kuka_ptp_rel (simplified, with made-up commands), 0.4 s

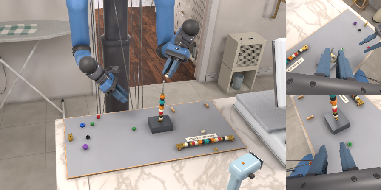R joints -1 -7 119 42 -92 119, 431 -61 148, 23 67 -70, 94 -33 0, 30. L joints 4 7 133 38 -107 146, 488 116 288, 43 -56 -71, -79 -61 0, 17. Torso joints 801. Base. Camera 1511 -282 921, -79 23 -57, 25 97 3

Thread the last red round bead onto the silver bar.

R: PTP_REL {A1 15.35, A2 -1.29, A3 -7.87, A4 3.68, A5 -9.22, A6 -22.73}
L: PTP_REL {A1 -0.72, A2 1.76, A3 -0.84, A4 -0.25, A5 -0.47, A6 1.01}
L: GRIP(12.4)
